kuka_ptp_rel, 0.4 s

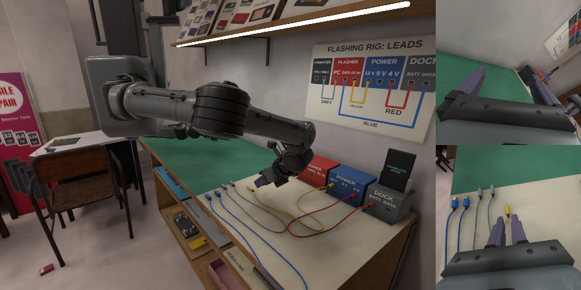R joints 93 47 -114 89 -57 44 -163, 454 -194 59, -34 60 -73, 87 50 1, 17. L joints -42 18 5 136 -4 -7 -135, 411 258 104, 98 -19 -7, -13 -87 47, 94. Torso joints 405. Base. Camera 256 -880 478, 6 93 -36, 100 -8 -3

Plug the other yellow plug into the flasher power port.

R: PTP_REL {A1 -0.07, A2 -1.06, A3 -0.85, A4 -0.98, A5 -0.39, A6 0.30, A7 -1.31}
